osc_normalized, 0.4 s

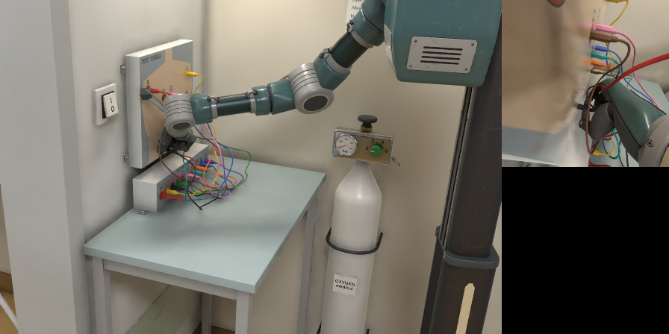R 625 -353 130, 47 -18 -87, -25 -97 7, 0, tips 16 37 106, 19 59 108, 7 44 69, -10 41 60, -21 40 54. Base. Camera 223 1074 656, 11 -93 -36, -99 -13 4

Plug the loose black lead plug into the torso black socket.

[0.000, 0.000, 0.000, 0.000, 0.000, 0.000, 0.77, 0.000, -0.013, -0.010, -0.002, 0.017, -0.001, 0.001, -0.007, 0.023, 0.001, 0.002, 0.019, 0.000, 0.000, 0.000, -0.001, 0.000, -0.001]
